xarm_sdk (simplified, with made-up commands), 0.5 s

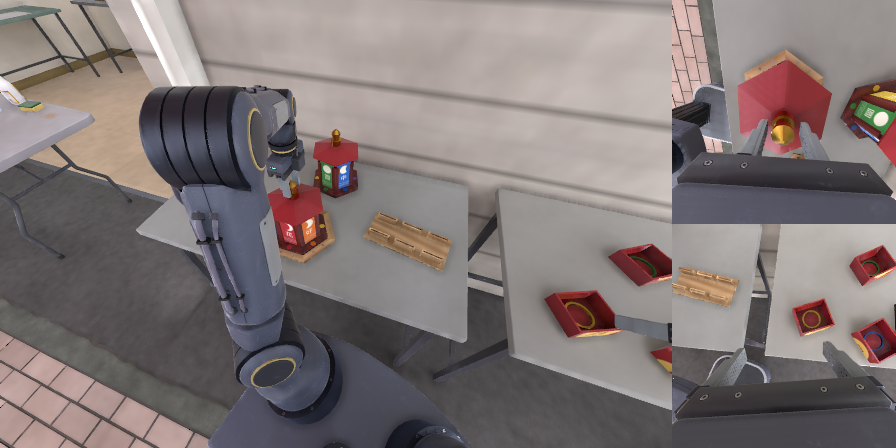R 409 -328 279, 46 21 -87, 41 -91 0, 110. L 394 426 208, 1 0 -100, 98 21 1, 45. Camera 35 42 674, 53 34 -78, 55 -84 0
right.set_servo_cartesian([408.5, -327.7, 278.7, 180.0, -30.1, 24.2])
right.set_gripper_position(850)
left.set_servo_cartesian([394.2, 425.8, 207.8, 179.7, 0.0, 102.1])
left.set_gripper_position(349)

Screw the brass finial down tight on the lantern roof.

right.set_servo_cartesian([408.5, -328.0, 278.7, 179.9, -30.1, 24.3])
left.set_servo_cartesian([363.5, 451.2, 273.5, 179.7, 0.0, 102.3])
left.set_gripper_position(596)
